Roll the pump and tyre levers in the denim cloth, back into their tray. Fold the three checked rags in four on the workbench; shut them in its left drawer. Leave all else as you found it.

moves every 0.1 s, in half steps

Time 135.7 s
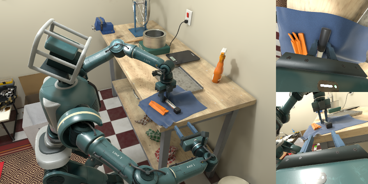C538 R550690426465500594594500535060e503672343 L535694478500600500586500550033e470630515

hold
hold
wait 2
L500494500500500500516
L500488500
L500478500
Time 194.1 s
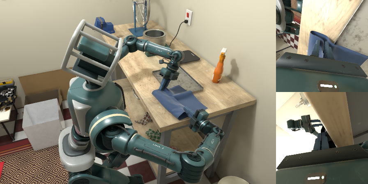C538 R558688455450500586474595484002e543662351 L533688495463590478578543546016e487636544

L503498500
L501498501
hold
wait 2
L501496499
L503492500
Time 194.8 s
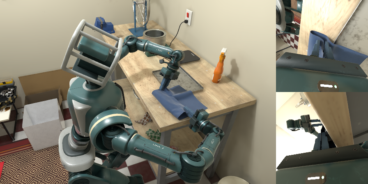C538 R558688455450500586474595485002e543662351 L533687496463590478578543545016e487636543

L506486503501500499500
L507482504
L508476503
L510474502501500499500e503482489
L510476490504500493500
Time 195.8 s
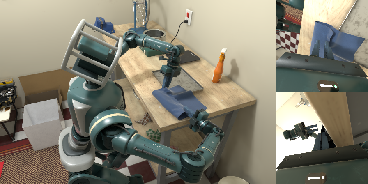C538 R558688455450500586474595485002e543662351 L536677487479597488584524549016e487626538

L500490453512500480500
L501488455512500480500
L501490460510500482500
L499492465509500483500e496470476
L501494475506500489500
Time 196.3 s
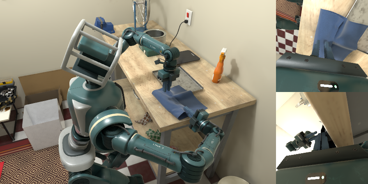C538 R558688455450500586474595485002e543662351 L536674475497600499586503550016e487618531

L499496484504500493500
L500498492
hold
hold
hold
L501504499500500500540
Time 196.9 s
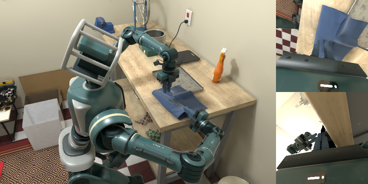C538 R558688455450500586474595484002e543662351 L536674473500600501586500550016e487617529

L503510497500500500540
L504518493500500500540
L506526489499502499540
L509532486499502499537
L510534485
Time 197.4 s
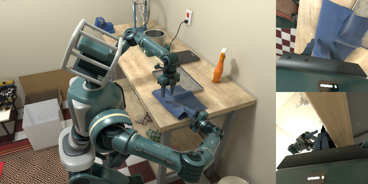C538 R558688455450500586474595484002e543662351 L538679470500600500587500550053e490619528

L510532485
L507528487500502500500
L504520490
L503512494
L501506499
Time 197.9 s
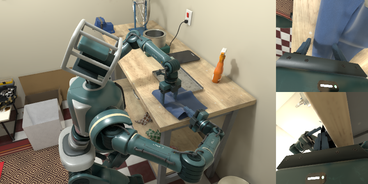C538 R558688455450500586474595485002e543662351 L540686467500600500587500549072e493622526

hold
hold
hold
R500500500500500503512
hold
R500500500500500500500
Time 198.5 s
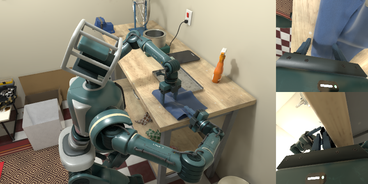C538 R558688455450500586473595485009e543662351 L540686467500600500587500549072e493622526

hold
hold
hold
hold
R502500496
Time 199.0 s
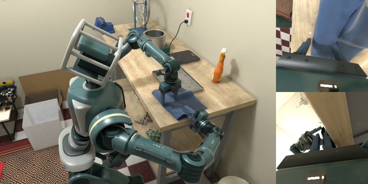C538 R558688455450500586473595484014e543662351 L540686467500600500587500549072e493622526

R506500492
R510500485
R513500476
R515500472
R516500471
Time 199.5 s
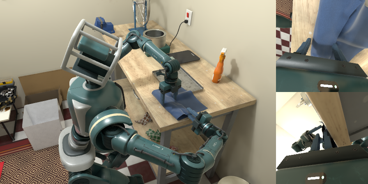C538 R561688450450500586473595485014e542662349 L540686467500600500587500549072e493622526

R518500469
R516500471
R512500472503500494500
R508498476506500489500
R503498483509500480500
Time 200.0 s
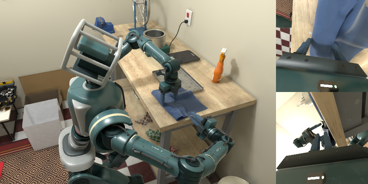C538 R565688442450500587477596487014e540662346 L540686467500600500587500549072e493622526

R500500489515500472500
R500500492518500469500
R500498492518502469500
R497498491516502468500
R497498491515500469500e493496490
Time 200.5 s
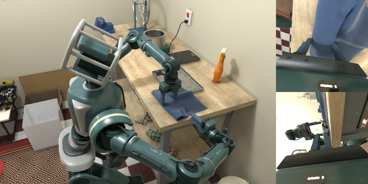C538 R565688439451501587506600502014e538664343 L540686467500600500587500549072e493622526

R499498493516500468500e496498493
R497498491518500469500 L500500500
R497498491516500471500
R497498491516502468500
R496498493516502468500
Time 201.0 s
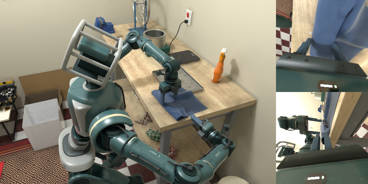C538 R564687437452503588536592517014e537665340 L540686467500600500587500549072e493622526

R496498493518500469500
R497498491516500471500
R497498491515500469500
R497498491516500468500e496496493
R497498491518500469500 Le499496499
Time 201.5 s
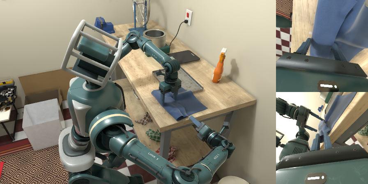C538 R563687434453503588561573530014e535665338 L539686467500600500587500549072e493623526

R497496491518502469500
R497496491516502471500
R497498491515500469500
R496498493516500468500
R496498493516500468500
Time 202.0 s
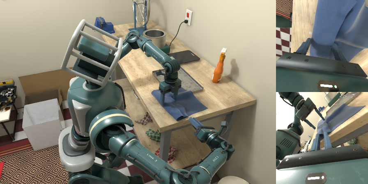C538 R562686432454503589578549539014e532666335 L540686467500600500587500549072e493622526

R497498491516500468500
R497498491516500471500
R497496491518502469500
R497496491518502469500
R497498491516500471500
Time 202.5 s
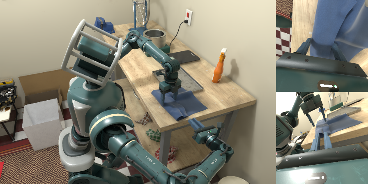C538 R562685430456502590589513543014e530667333 L540686467500600500587500549072e493622526

R497498491515500469500
R497498491516500468500
R497496491516500468500
R497498491518500469500
R497498491518502469500
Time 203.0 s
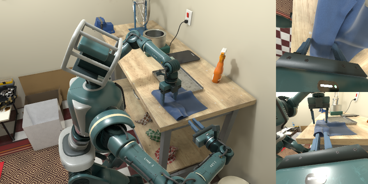C538 R561684427457501590588479543014e528669331 L540686467500600500587500549072e493622526

R496498493516502471500
R497496494515500472500
R499498493513500473500
R500500494509500480500
R499498496506500489500
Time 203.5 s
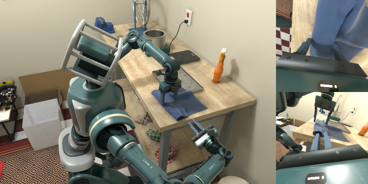C538 R560684426457500590580452537014e526670329 L540686467500600500587500549072e493622526

hold
hold
hold
L499500499499500501494
L497500497
L493500496
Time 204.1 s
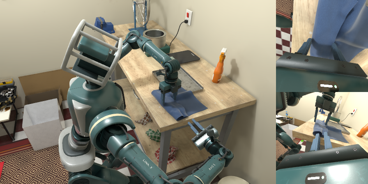C538 R560683425457500590579451537014e526670329 L539686467500600499587500549066e493622526

L490500496
L490504496
L493510496
L496512498
L500512500
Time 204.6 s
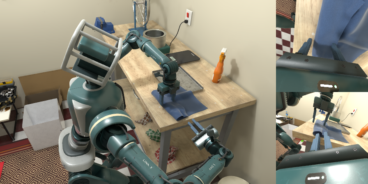C538 R560683425457500590579451537014e526670329 L537688466500600499587500549066e493622526

L500512500
L500514500
L499520501
L499524501500500503500
R501502501 L497528500
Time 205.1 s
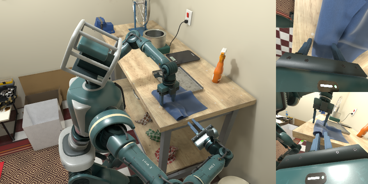C538 R560683425457500590579451537014e526670329 L537688466502600500587498549066e493622526

L497532500
L497534500
hold
hold
hold
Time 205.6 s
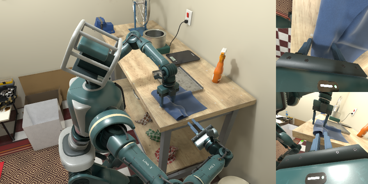C538 R560684426457500590579451537014e526670329 L538691466503600501587497549066e494623526

hold
hold
hold
hold
hold
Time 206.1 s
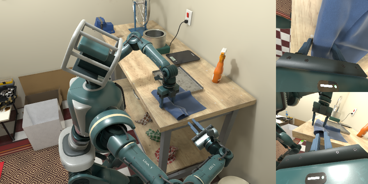C538 R560683426457500590579451537014e526670329 L537693466500600500587500549066e494624526

L500500500500500500497
hold
L500502500500500500497
hold
L500500500500500500497
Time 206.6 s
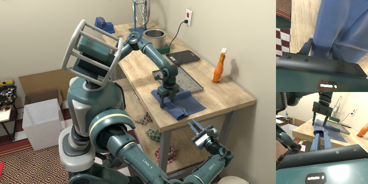C538 R560683426457500590579451537014e526670329 L537693466500600500587500549062e494624526

hold
L500500500500500500497
hold
L500502500500500500497
hold
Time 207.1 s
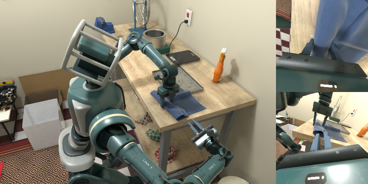C538 R560684426457500590579451537014e526670329 L537693466500600500587500549053e494624526

L500500500500500500497
hold
L500500500500500500497
hold
L500500500500500500497
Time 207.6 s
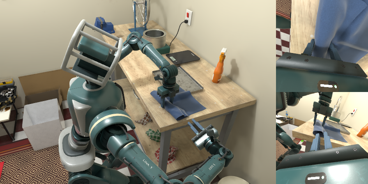C538 R560684426457500590579451537014e526670329 L537693466500600500587500549047e494624526

hold
L500500500500500500497
hold
L500500500500500500497
hold
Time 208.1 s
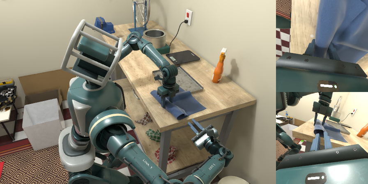C538 R560683426457500590579451537014e526670329 L537693466500600500587500549041e494624526

hold
hold
hold
hold
R500500500500500500540 L500500500500500503500
